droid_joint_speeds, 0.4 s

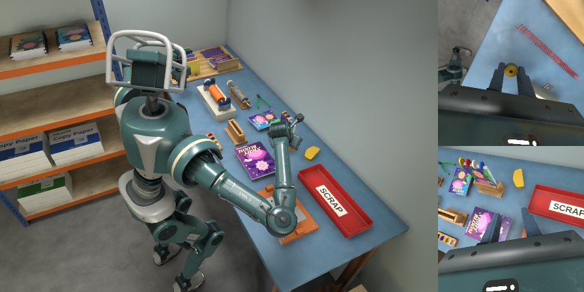R joints 49 72 -31 129 -111 78 35, 460 -277 1058, 63 18 -76, 26 -97 -1, 40. L joints 71 70 -77 68 -94 83 96, 466 548 876, 0 0 -100, 99 15 0, 25. Torso joints 385. Base. Camera -298 -781 1898, 44 56 -71, 79 -61 0

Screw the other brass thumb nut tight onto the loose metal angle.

[0.00, 0.00, 0.00, 0.00, 0.00, 0.00, 0.00, 0.63, 0.00, 0.00, 0.00, 0.00, 0.00, 0.00, 0.00, 1.00, 0.000, -0.014, -0.023, 0.001]
